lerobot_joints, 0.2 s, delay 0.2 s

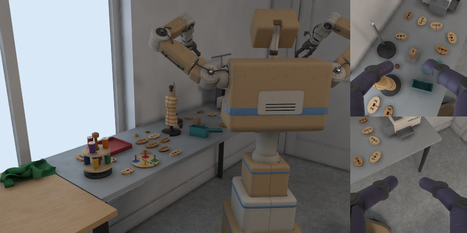R joints 146 55 -107 105 -72 11 -140, 490 -325 480, 68 19 -71, 26 -97 0, 27, tips 0 -22 146, 0 22 146. L joints 148 54 -110 105 -70 11 -139, 493 320 478, 68 -18 -71, -26 -97 0, 39, tips 0 28 146, 0 -27 146. Torso joints 485. Base. Camera -1408 506 721, 95 -5 -30, -5 -100 0
{"right_j1.pos": 146.3, "right_j2.pos": 54.7, "right_j3.pos": -107.0, "right_j4.pos": 105.0, "right_j5.pos": -72.2, "right_j6.pos": 10.8, "right_j7.pos": -139.9, "right_grip.pos": 21, "right_thumb_x.pos": 0.0, "right_thumb_y.pos": -22.1, "right_thumb_z.pos": 145.8, "right_index_x.pos": 0.0, "right_index_y.pos": 21.5, "right_index_z.pos": 146.1, "left_j1.pos": 148.0, "left_j2.pos": 53.5, "left_j3.pos": -110.5, "left_j4.pos": 105.4, "left_j5.pos": -69.9, "left_j6.pos": 10.9, "left_j7.pos": -138.8, "left_grip.pos": 31, "left_thumb_x.pos": 0.0, "left_thumb_y.pos": 28.4, "left_thumb_z.pos": 145.8, "left_index_x.pos": 0.0, "left_index_y.pos": -27.4, "left_index_z.pos": 146.2, "t1.pos": 485.0, "forward.pos": 0.0, "left.pos": 0.0, "turn_left.pos": 0.0}

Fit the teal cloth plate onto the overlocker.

{"right_j1.pos": 146.2, "right_j2.pos": 54.7, "right_j3.pos": -107.0, "right_j4.pos": 104.9, "right_j5.pos": -72.2, "right_j6.pos": 10.8, "right_j7.pos": -140.0, "right_grip.pos": 21, "right_thumb_x.pos": 0.0, "right_thumb_y.pos": -22.5, "right_thumb_z.pos": 145.5, "right_index_x.pos": 0.0, "right_index_y.pos": 21.6, "right_index_z.pos": 146.1, "left_j1.pos": 146.5, "left_j2.pos": 53.7, "left_j3.pos": -110.4, "left_j4.pos": 107.1, "left_j5.pos": -68.8, "left_j6.pos": 9.2, "left_j7.pos": -137.5, "left_grip.pos": 35, "left_thumb_x.pos": 0.0, "left_thumb_y.pos": 32.5, "left_thumb_z.pos": 145.8, "left_index_x.pos": 0.0, "left_index_y.pos": -32.4, "left_index_z.pos": 146.2, "t1.pos": 485.0, "forward.pos": -0.1, "left.pos": 0.1, "turn_left.pos": 0.0}
